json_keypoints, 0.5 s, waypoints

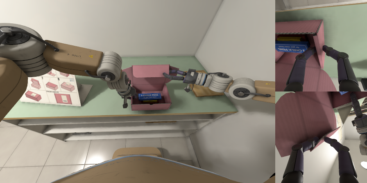R 496 -176 193, 53 83 -18, -80 55 21, 15, tips 0 -15 146, 0 17 146. L 430 23 56, 31 -17 -94, 5 99 -16, 4, tips 0 10 145, 0 -10 146. Base. Head -2 51. Camera 100 -4 524, 63 -2 -78, -3 -100 0
{"right": {"points": [432.5, -276.2, 215.0, 509.6, -186.0, 189.8, 481.6, -166.7, 197.2], "thumb": [0.0, -14.8, 145.6], "index": [0.0, 16.6, 146.3]}, "left": {"points": [392.9, 43.8, 168.5, 430.4, 34.7, 54.3, 429.3, 11.5, 58.2], "thumb": [0.0, 10.1, 145.4], "index": [0.0, -10.1, 146.2]}, "base": [0.0, 0.0, 0.000], "head": [-0.031, 0.886]}

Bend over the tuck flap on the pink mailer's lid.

{"right": {"points": [428.3, -301.3, 230.1, 492.0, -204.2, 194.3, 474.1, -188.9, 223.9], "thumb": [0.0, -17.6, 145.5], "index": [0.0, 16.3, 146.9]}, "left": {"points": [393.6, 42.7, 165.9, 430.5, 33.2, 51.7, 429.3, 13.4, 54.7], "thumb": [0.0, -6.0, 137.9], "index": [0.0, 13.0, 134.3]}, "base": [0.0, -0.1, 0.000]}
